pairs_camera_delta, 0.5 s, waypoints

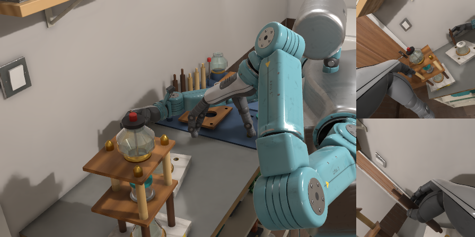R -145 32 1383, -13 52 -85, -99 -2 14, 15, tips 15 31 124, 24 61 125, 6 62 125. L 95 25 908, 6 87 50, 98 3 -17, 96, tips 15 12 123, 21 -106 124, 4 -106 125. Base. Camera 878, -6 -87 -50

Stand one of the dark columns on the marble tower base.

R: position x=-2 y=+13 z=+6 rotation rx=-0.2 ry=+0.2 rz=+0.2 grip=-15 thumb thumb_x=+1 thumb_y=+16 thumb_z=-5 index index_x=-1 index_y=-9 index_z=-3 middle middle_x=+0 middle_y=-8 middle_z=-3 | L: position x=+0 y=+1 z=+0 rotation rx=-0.1 ry=+0.0 rz=+0.4 | base forward=+0 left=+0 turn_left=+0.0
